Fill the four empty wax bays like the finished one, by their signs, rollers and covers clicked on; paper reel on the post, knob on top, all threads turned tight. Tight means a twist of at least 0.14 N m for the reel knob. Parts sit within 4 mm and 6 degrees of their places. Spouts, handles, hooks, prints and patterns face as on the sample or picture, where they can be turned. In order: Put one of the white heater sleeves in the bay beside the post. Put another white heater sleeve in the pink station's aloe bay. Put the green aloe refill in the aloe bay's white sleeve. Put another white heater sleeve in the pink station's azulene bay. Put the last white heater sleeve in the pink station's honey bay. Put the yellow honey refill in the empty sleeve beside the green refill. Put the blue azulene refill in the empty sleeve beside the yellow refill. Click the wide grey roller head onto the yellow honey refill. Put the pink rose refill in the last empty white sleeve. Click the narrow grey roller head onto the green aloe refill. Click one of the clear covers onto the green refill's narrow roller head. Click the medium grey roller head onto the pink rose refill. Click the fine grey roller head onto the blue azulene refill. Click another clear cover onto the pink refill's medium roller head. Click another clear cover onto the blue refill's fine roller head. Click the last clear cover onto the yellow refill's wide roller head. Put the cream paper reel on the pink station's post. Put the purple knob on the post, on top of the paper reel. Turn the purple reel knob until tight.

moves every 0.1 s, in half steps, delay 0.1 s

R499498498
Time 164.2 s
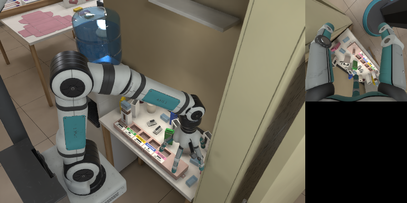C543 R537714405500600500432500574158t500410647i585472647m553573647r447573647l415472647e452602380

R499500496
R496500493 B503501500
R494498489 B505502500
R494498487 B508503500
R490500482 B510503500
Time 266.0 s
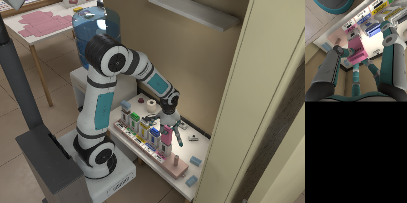C543 R526742460507599511565488575022t500479647i589471645m511515646r489514645l401468640e470605408

R500510497
hold
hold
hold
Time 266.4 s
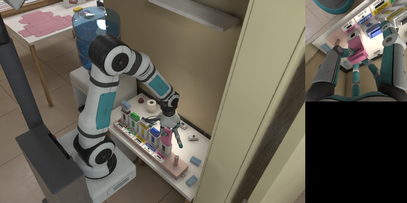C543 R526745460507599510565488575022t500479647i589471645m511515646r489514646l401468640e472605410

R499508496r499490496
R500520497
R500532497
R499542498
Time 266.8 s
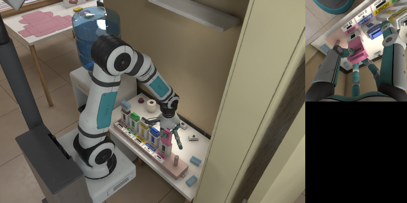C543 R526748460507599510565488575022t500479647i589471645m511515646r489514646l401468640e474606411

R499548498
R500546497m501490497
R500538497
R500528497
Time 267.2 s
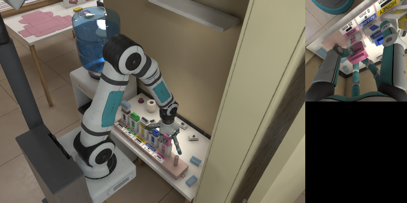C543 R526759460506599510565488575022t500479647i589471645m512515646r489514646l401468640e481610417

R499518496
R499510496t500512494m499494498r500494498
R499506498t500504498m500497499r500498499
R499504498t500499500m501500500r499500500
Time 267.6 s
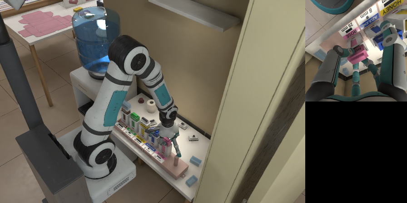C543 R526763459507599510565488575023t500479647i589471645m511515646r489514646l401468640e484612420

Rm501500500r499500500
R500502497m501501500r499501500
Rt500499500m501501500
Rt500497500m503503500r498503500
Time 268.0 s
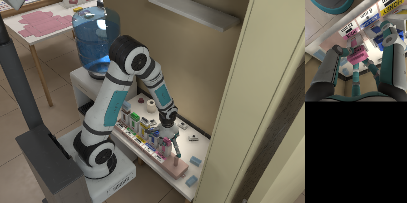C543 R526764460507599510565488575026t500477647i589471645m512517646r488515646l401468640e485612421

Rt500493499i508498496m505506500r495506500l496499497
Ri513496493l494498496
Rt500497499i513496492r497505500l489496491
R499494498i513496491m501502500r499503501l491497493
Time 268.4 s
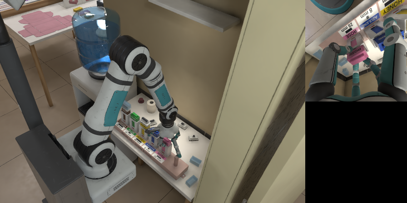C543 R526764460507599510565488575039t500471646i598468640m516522646r484520646l398467638e485612421

R499480498t500501500i511496491l492497493
R500464497
R499454496i506498495
R499454496l498499498
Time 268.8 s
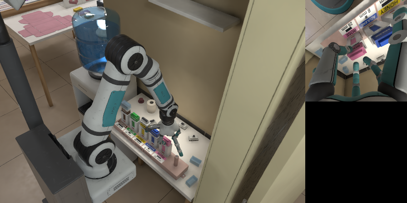C543 R526757460507599511565488575040t500472646i611464631m517523646r483523647l389464630e480609417

R500472497
Rl499500499
hold
hold
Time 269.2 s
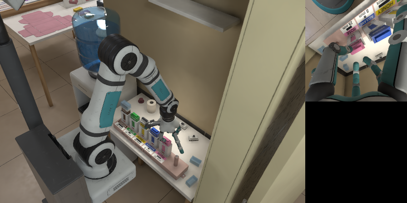C543 R526754460507599510565488575040t500472646i613463629m517523646r483523647l388463630e478608415

R499498498
Rt500491503i496501503m505507503r495507502l502501501
Rt500471507i488504510m517523506r483523506l510503508
Rt500453503i479507514m529539503r471540503l519506512
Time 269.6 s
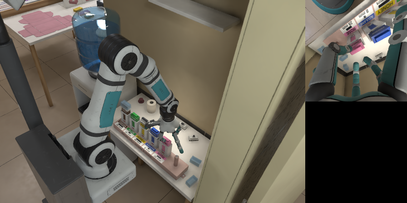C543 R526754460507599510565488575049t500467648i611464631m519526648r481526648l391465633e478608415

Rt500452498i477508514m531542498r469542498l520507512
Rt500465494m522530494r478530494l515505507
Rm511516495
Rt500492498r496506497
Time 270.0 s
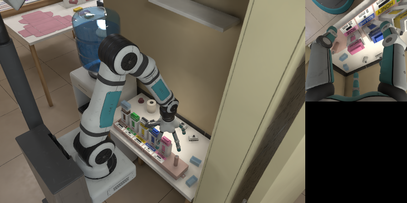C543 R526754460507599510565488575155t500414648i588472645m550569648r450569648l413472646e478608415

Rt500498499
hold
R500496497500498500500t500503500i497501501m499499500r501499500l502501501
R500486500500488497500t500506500i494502500m497496500r503496500l506502500
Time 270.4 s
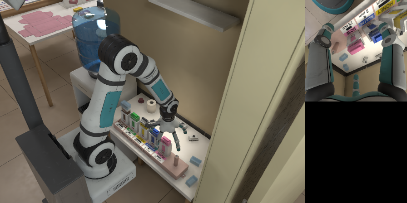C543 R526754460507599510565488575158t500410647i586472646m553572647r447572647l414472646e478608415

R501470504501474494500t500509500i491503500m495494500r505493500l509503500
R502450512501452489500t500510500i490503500m494492500r506492500l510503500
R504438517502430483500t500509500i490503500m494492500r506491500l510503500
R504452520498418478500t500507500i490503500m494492499r506491500l510503500
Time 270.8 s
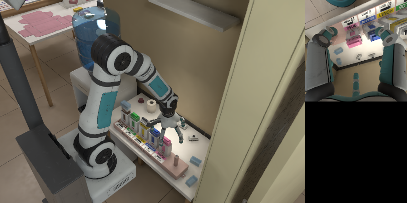C543 R527745462510599513540484590143t500421647i575476647m547565647r453564647l424476647e473606411

R506472523497414477500t500505500i490503500m495492500r507491500l510503500
R506488526495414475500t500505500i489503500m494492500r507491500l510503500
R507496525494414474500t500506500i489504500m494491500r507491500l511503500
R507500525493412472500t500507500i489504500m494491500r507491500l511503500
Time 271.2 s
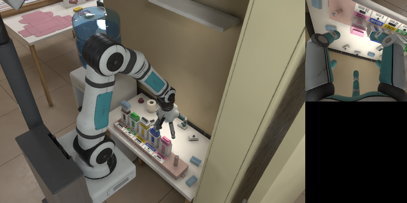C543 R528740468517597519474486596121t500429647i563479647m540555647r461553647l436479647e468604408

R509500526492414471500t500508500i489504500m494491500r507491500l511504500
R510498528489416468500t500508500i489503500m494491500r507491500l511504500
R511498530488416466500t500509500i489503500m493491500r507490500l511504500
R513498531486416467500t500509500i489504500m493491500r507490500l511504500
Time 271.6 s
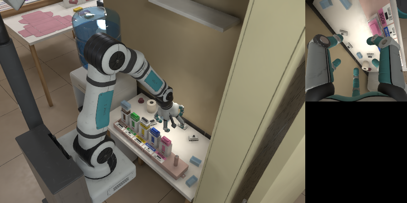C543 R531740475525594525419506559097t500438647i550484647m533544647r469543647l449484647e469605410

R515500531485418466500t500509500i488504500m493491500r507490500l511504500
R514510530485424466500t500509500i488504500m493490500r507490500l511504500
R514520530483430467500t500510500i490503500m493490500r503495500l511503500
R512520521488448476500t500511500i495502500m496495500r503495500l506501500
